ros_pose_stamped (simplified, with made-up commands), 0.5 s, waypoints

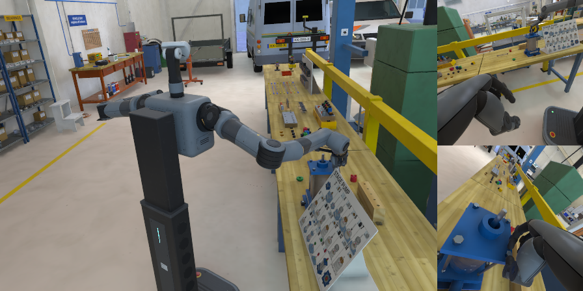R 445 -585 221, 7 1 -100, 98 21 7, 4, tips 17 32 108, 25 61 109, 6 44 75, -13 40 66. L 334 381 284, -33 -27 -91, -65 76 0, 15, tips 17 -24 124, 25 -69 125, 6 -44 75, -13 -40 67. Base. Camera -906 -1046 933, 70 60 -38, 63 -77 -7
right_pose: {position: {x: 0.4452, y: -0.5851, z: 0.2208}, orientation: {x: 0.629, y: 0.777, z: 0.028, w: 0.025}}
right_gripper: {position: 0.0039}
right_thumb: {thumb_x: 0.0173, thumb_y: 0.0319, thumb_z: 0.1080}
right_index: {index_x: 0.0252, index_y: 0.0605, index_z: 0.1086}
right_middle: {middle_x: 0.0056, middle_y: 0.0440, middle_z: 0.0747}
right_ring: {ring_x: -0.0131, ring_y: 0.0403, ring_z: 0.0664}
left_pose: {position: {x: 0.3342, y: 0.3806, z: 0.2836}, orientation: {x: 0.337, y: -0.916, z: 0.073, w: 0.205}}
left_gripper: {position: 0.0154}
left_thumb: {thumb_x: 0.0166, thumb_y: -0.0243, thumb_z: 0.1235}
left_index: {index_x: 0.0255, index_y: -0.0686, index_z: 0.1253}
left_middle: {middle_x: 0.0056, middle_y: -0.0438, middle_z: 0.0748}
left_ring: {ring_x: -0.0131, ring_y: -0.0401, ring_z: 0.0672}
base: {forward: 0.0000, left: 0.0000, turn_left: 0.000}

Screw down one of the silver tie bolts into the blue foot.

right_pose: {position: {x: 0.4426, y: -0.5862, z: 0.2201}, orientation: {x: 0.802, y: 0.597, z: 0.018, w: 0.028}}
right_gripper: {position: 0.0002}
right_thumb: {thumb_x: 0.0178, thumb_y: 0.0365, thumb_z: 0.1059}
right_index: {index_x: 0.0249, index_y: 0.0530, index_z: 0.1069}
right_middle: {middle_x: 0.0056, middle_y: 0.0440, middle_z: 0.0717}
right_ring: {ring_x: -0.0132, ring_y: 0.0404, ring_z: 0.0630}
left_pose: {position: {x: 0.3344, y: 0.3811, z: 0.2834}, orientation: {x: 0.337, y: -0.916, z: 0.073, w: 0.205}}
left_gripper: {position: 0.0157}
left_thumb: {thumb_x: 0.0167, thumb_y: -0.0243, thumb_z: 0.1235}
left_index: {index_x: 0.0251, index_y: -0.0687, index_z: 0.1253}
left_middle: {middle_x: 0.0056, middle_y: -0.0433, middle_z: 0.0750}
left_ring: {ring_x: -0.0131, ring_y: -0.0399, ring_z: 0.0673}
